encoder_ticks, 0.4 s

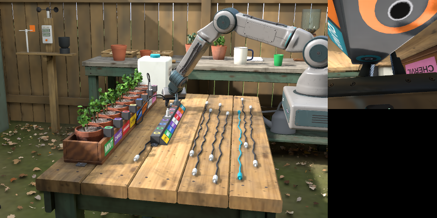R joints 13 68 -7 77 -82 28 -55, 693 -321 16, 28 -65 -70, 91 41 -1, 32. Torso joints 600. Base. Camera 325 1576 487, 20 -95 -25, -98 -21 1
2196,2822,1972,2930,1111,2371,1427,32,600,0,0,2048

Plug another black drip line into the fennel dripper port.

2197,2824,1974,2927,1114,2372,1422,0,600,0,0,2048
